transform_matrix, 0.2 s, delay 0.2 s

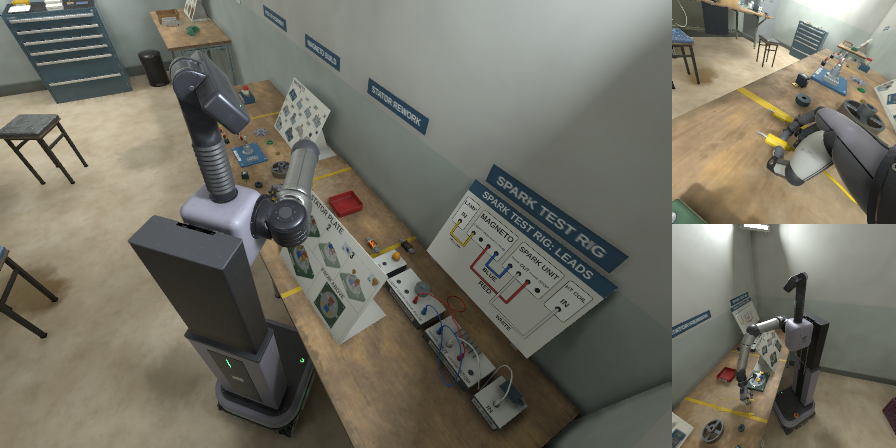R 476 126 23, -37 31 -87, 63 78 1, 3, tips 15 27 90, 16 48 92, 6 38 53, -9 36 47. Base. Camera -432 -428 986, 66 19 -73, 30 -95 3
matrix: -0.682 0.628 -0.375 0.476 0.544 0.778 0.313 0.126 0.489 0.010 -0.872 0.023; gripper: 0.003; thumb: 0.015 0.027 0.090; index: 0.016 0.048 0.092; middle: 0.006 0.038 0.053; ring: -0.009 0.036 0.047
base: 0.000 0.000 0.000

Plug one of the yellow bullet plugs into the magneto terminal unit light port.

matrix: -0.476 0.855 -0.205 0.522 0.729 0.514 0.453 0.093 0.493 0.066 -0.868 0.129; gripper: 0.000; thumb: 0.016 0.038 0.084; index: 0.017 0.037 0.085; middle: 0.006 0.038 0.052
